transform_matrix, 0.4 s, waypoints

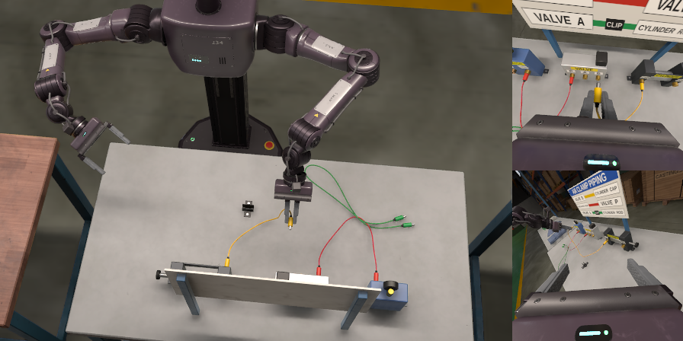R 506 -247 324, 45 81 -39, 73 -58 -36, 110. L 626 308 237, 66 0 -75, 0 -100 0, 13. Base. Camera 1311 287 1954, -44 -5 -90, -10 99 -1
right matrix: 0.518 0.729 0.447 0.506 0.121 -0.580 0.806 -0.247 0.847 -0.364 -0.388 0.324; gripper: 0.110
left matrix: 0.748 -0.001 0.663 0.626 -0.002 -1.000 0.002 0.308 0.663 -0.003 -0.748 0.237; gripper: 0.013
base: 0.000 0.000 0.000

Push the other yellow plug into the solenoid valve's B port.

right matrix: 0.518 0.729 0.447 0.507 0.120 -0.580 0.806 -0.246 0.847 -0.364 -0.388 0.324
left matrix: 0.748 -0.005 0.664 0.648 -0.007 -1.000 0.000 0.379 0.664 -0.004 -0.748 0.211; gripper: 0.000
